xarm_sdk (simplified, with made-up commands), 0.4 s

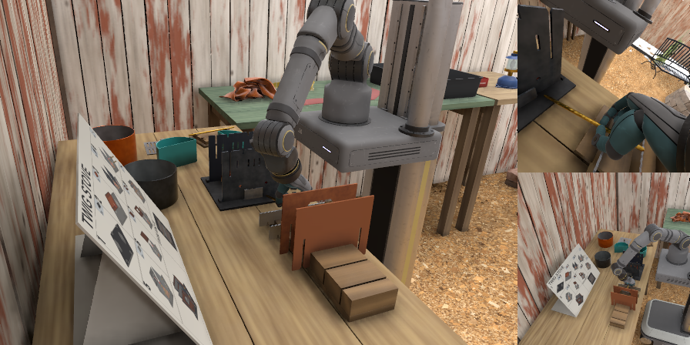R 343 241 35, 19 -26 -95, -98 -2 -19, 0, tips 15 31 90, 16 44 91, 5 38 53. Base. Camera 717 997 497, -34 -85 -41, -93 36 3
arm.set_servo_cartesian([342.6, 241.0, 35.3, -168.6, -14.9, -91.7])
arm.set_gripper_position(0)
arm.move_thumb(15.1, 31.2, 89.8)
arm.move_index(15.9, 43.9, 91.4)
arm.move_middle(5.2, 37.7, 52.7)
base.move(0.0, 0.0, 0.0)

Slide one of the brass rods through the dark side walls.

arm.set_servo_cartesian([342.2, 237.5, 33.5, -167.8, -23.6, -92.9])
arm.move_thumb(15.9, 40.6, 84.9)
arm.move_index(17.8, 34.9, 85.5)
arm.move_middle(5.2, 37.8, 52.7)
base.move(0.0, -0.1, 0.0)
